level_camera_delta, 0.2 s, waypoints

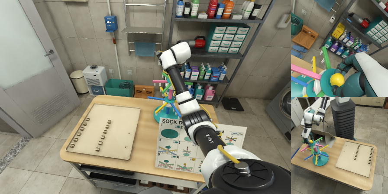R 166 426 651, -1 100 0, 27 0 96, 24, tips 14 28 124, 24 66 125, 6 66 125, -9 40 58, -21 40 52. Base. Head -30 42. Camera 790, 0 67 74, 100 0 0

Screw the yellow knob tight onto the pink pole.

R500499501499557499486t503518495i499493498m500491496r500500500l500500500 B500500500
